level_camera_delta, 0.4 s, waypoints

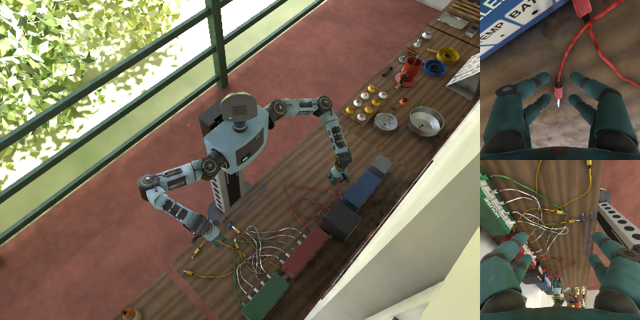R -172 1457 523, 21 97 15, -58 0 81, 88, tips 19 -52 131, 19 52 131, -19 52 131, -19 -52 131. L 478 1744 939, 1 100 -4, -96 0 -29, 26, tips 19 21 131, 19 -21 131, -19 -21 131, -19 21 131. Base. Camera 2594, -4 85 53, 100 5 0

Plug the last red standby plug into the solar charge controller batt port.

R500500500t500499499i500500501m500501500r500500500 L501535503499499499501t500499500i500500500m500500500r500500500 B500500500
